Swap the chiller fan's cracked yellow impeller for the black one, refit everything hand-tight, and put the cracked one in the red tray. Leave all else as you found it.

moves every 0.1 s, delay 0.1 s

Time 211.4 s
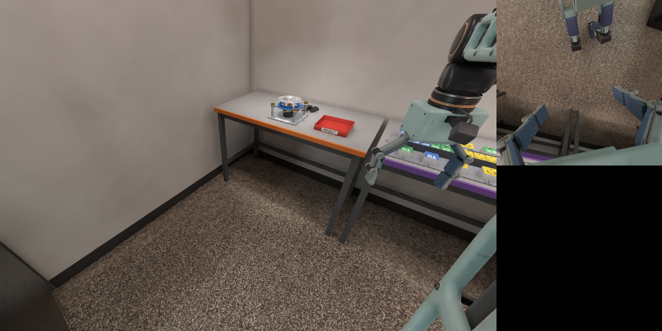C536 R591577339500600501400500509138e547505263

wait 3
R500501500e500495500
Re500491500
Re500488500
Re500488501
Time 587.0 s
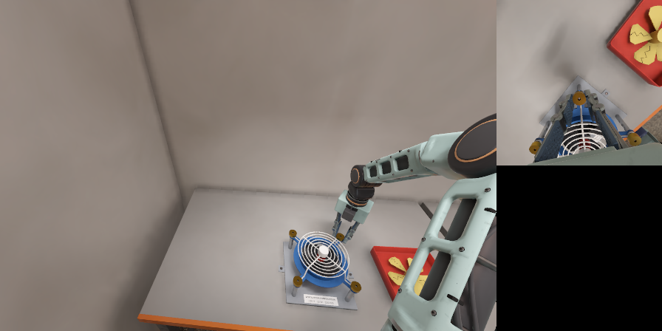C536 R589664368500600500569500427027e585535303

R500500499500560499500
R500500499500560499500
R500500499500560499500
R500500500500561499500
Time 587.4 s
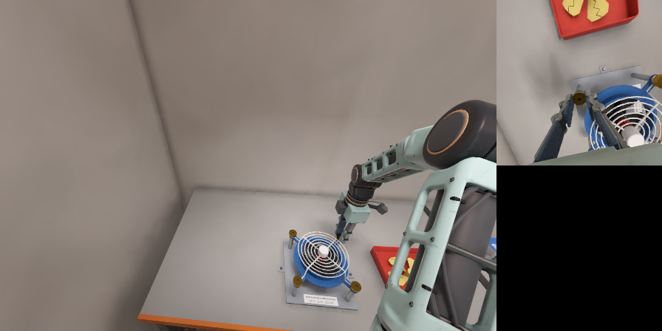C536 R589664368500600500486500401027e576532306

R500500500500560499500
R500500500500559499500
R500500500500559499500
R500500500499559499500
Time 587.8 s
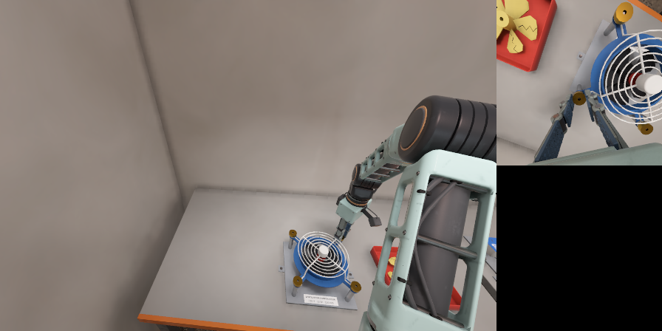C536 R589664368500600500414500449027e568531310

R500500500499559499500
R500500500500559499500
R501500500500559499500
R501500500500560499500
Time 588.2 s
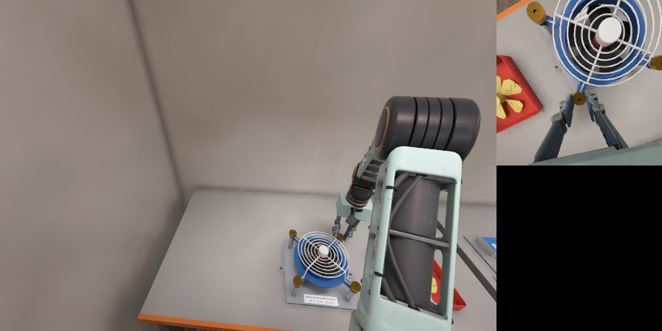C536 R589664368499600500406499535027e560532313

R501500500500559499500
R501500500499560499500
R501500500499560499500
R501500500499559499500
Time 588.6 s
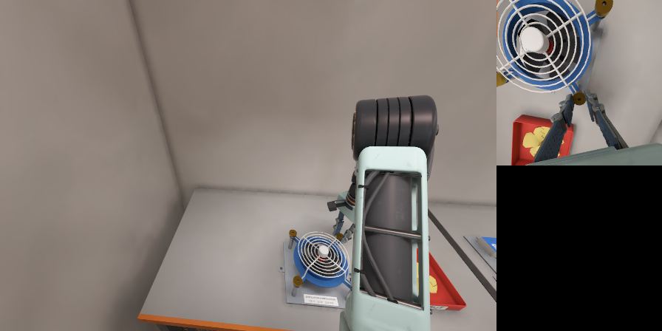C536 R589664368499600500469499595027e552533317

R501500500499559499500
R501500500499560499500
R501500500499560499500
R501500500499560499500
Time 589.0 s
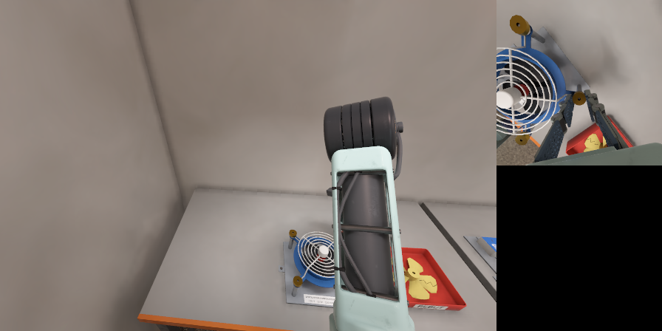C536 R589664368499600501554500584027e544536320

R501500500499559499500
R500500500499559499500
R500500500499559499500
R500500500500559499500
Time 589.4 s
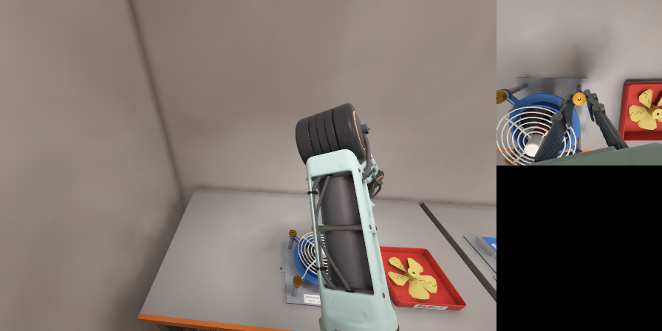C536 R589664368499600500600500510027e536541324

R500499500500555499500e480515508
R500499500500536499500
R500500500499515499500
hold
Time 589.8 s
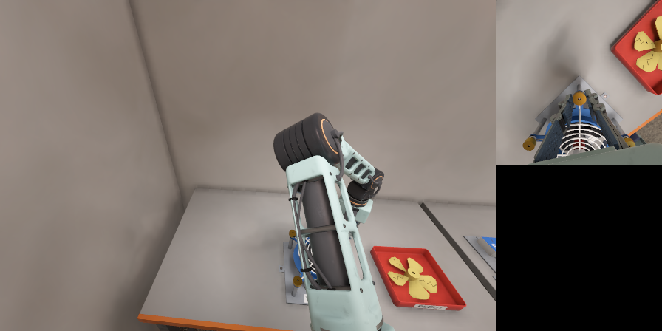C536 R589664368500600500581500442029e529546326

R500500500500502500500
hold
hold
R500500500500501500510
R500500500500501500506
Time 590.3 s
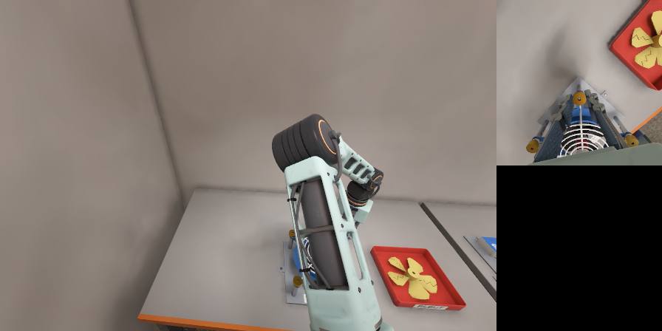C536 R589664368500600500580500440028e528546327

hold
hold
R500498499
R500487499
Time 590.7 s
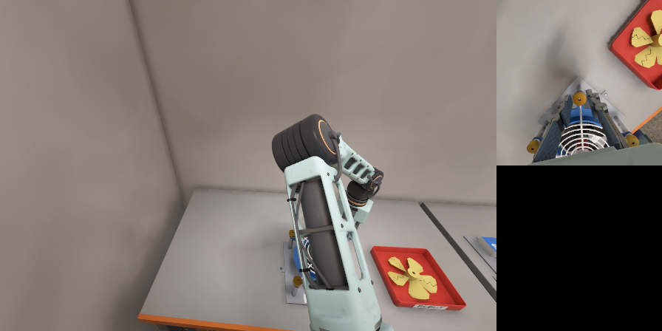C536 R589664368500600500579500439035e528546327

R500475500500497500500
R499469500500481500500
R500468500500463500525
R501467500499454501500
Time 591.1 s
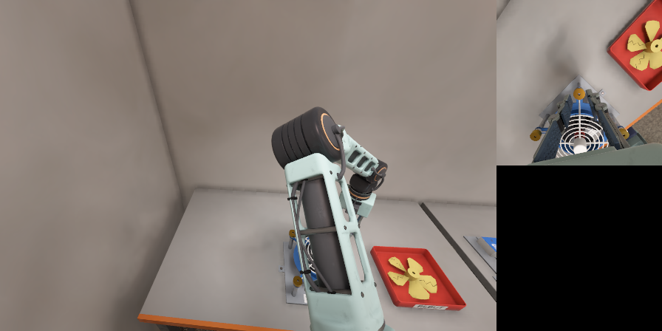C536 R589655368500600500586500449035e528541323

R501468500499451501500
R502472500500451500500
R502476499500451500500
R503481498499451501500
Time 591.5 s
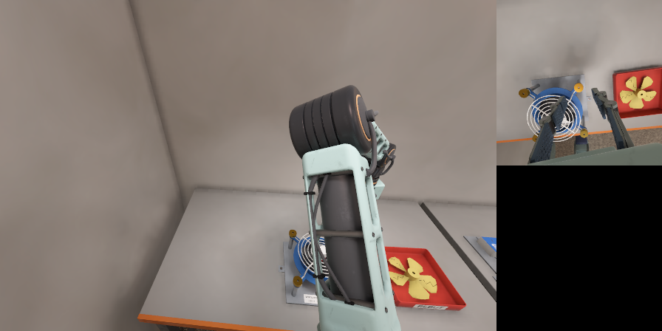C536 R589642368500600500598500517060e533530315

R503485499499451501500
R503488500500450501500
R502490499500455500500
R502495499500472500500
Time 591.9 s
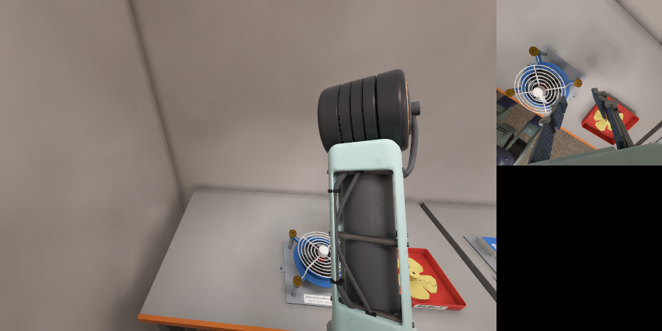C536 R591634368500600500560500580060e540524308

hold
hold
R500500500
R500500500500500500500
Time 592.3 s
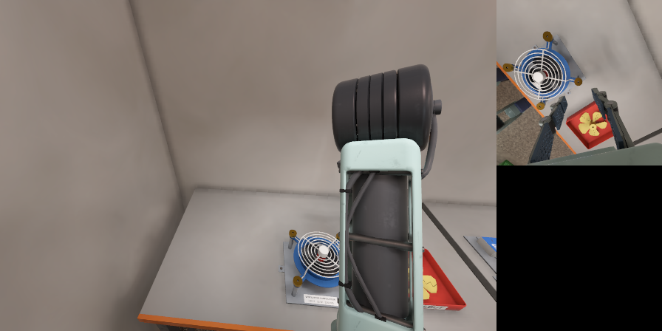C536 R591633367500600500538500592060e541523307

hold
hold
hold
hold
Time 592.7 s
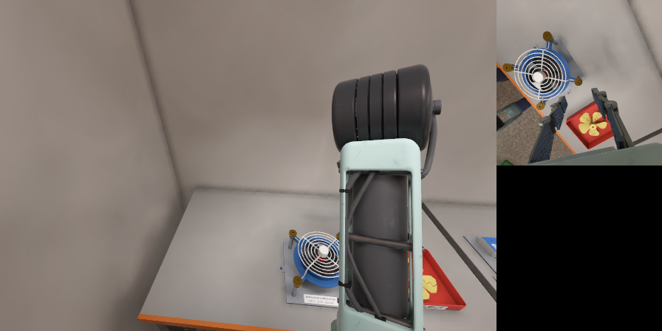C536 R591633367500600500538500592060e542523307

hold
hold
hold
hold
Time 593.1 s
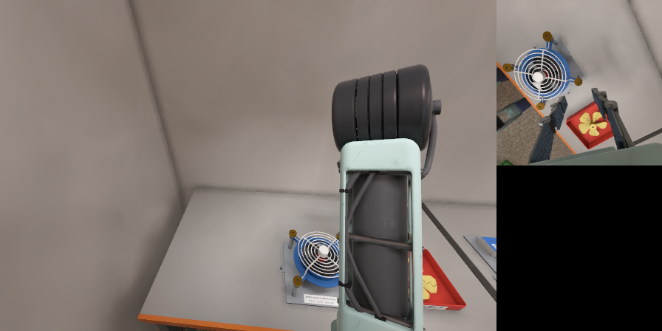C536 R591633367500600500538500592060e541523307

done
